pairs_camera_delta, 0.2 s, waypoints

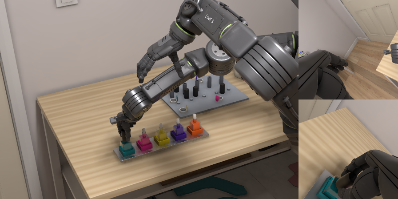R -77 118 1623, 5 86 51, -40 -45 80, 16, tips 11 24 104, 20 54 106, 5 52 104, -8 34 49, -18 34 44. L 30 -61 1252, 4 86 51, 100 -5 -1, 81, tips 13 10 103, 18 -89 104, 3 -90 105, -11 -90 102, -24 -88 86. Base. Camera 993, -4 -86 -51

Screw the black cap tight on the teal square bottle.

R: position x=+2 y=+0 z=+0 rotation rx=-1.2 ry=-24.5 rz=-14.5 grip=+4 thumb thumb_x=+0 thumb_y=-2 thumb_z=+0 index index_x=+0 index_y=+3 index_z=+0 middle middle_x=+0 middle_y=+4 middle_z=+0 ring ring_x=+0 ring_y=+0 ring_z=+0 little little_x=+0 little_y=+0 little_z=+0 | L: position x=+1 y=-1 z=+1 rotation rx=-0.1 ry=+0.0 rz=+0.1 | base forward=+0 left=+0 turn_left=+0.0
